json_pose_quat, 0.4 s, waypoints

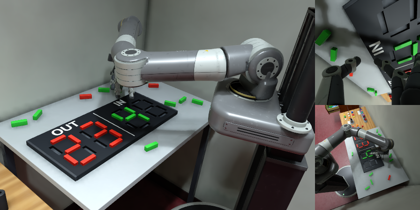R 606 -183 877, 11 19 -98, -65 75 7, 36, tips 0 -31 176, 30 124 157, 0 29 178, -30 122 159. Camera 154 883 1439, 20 -86 -48, -95 -28 11
{"arm": {"position": [0.606, -0.183, 0.877], "rotation": [0.085, -0.345, 0.932, 0.071], "gripper": 0.036, "thumb": [0.000, -0.031, 0.176], "index": [0.030, 0.124, 0.157], "middle": [0.000, 0.029, 0.178], "ring": [-0.030, 0.122, 0.159]}}

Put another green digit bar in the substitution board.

{"arm": {"position": [0.688, -0.252, 0.863], "rotation": [0.157, -0.214, 0.962, 0.062], "gripper": 0.037, "thumb": [0.000, -0.031, 0.175], "index": [0.030, 0.124, 0.158], "middle": [0.000, 0.028, 0.178], "ring": [-0.030, 0.126, 0.156]}}
